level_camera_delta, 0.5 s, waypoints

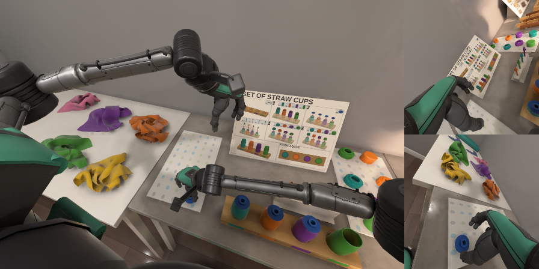R -56 553 291, -1 100 1, -64 -1 77, 61, tips 15 9 125, 24 85 125, 6 85 125, -10 40 66, -21 39 60. L 66 288 360, 1 100 0, -77 1 -64, 68, tips 15 -5 125, 24 -88 125, 6 -88 125, -10 -40 66, -21 -39 60. Base. Head 28 42. Camera 614, 0 69 73, 100 1 0

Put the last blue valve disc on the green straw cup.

R505509501500500500497t501504500i500498500m500498500r500500499l500500500 L500500500500500500499t500500500i500500500m500500500r500500500l500500500 B500500500
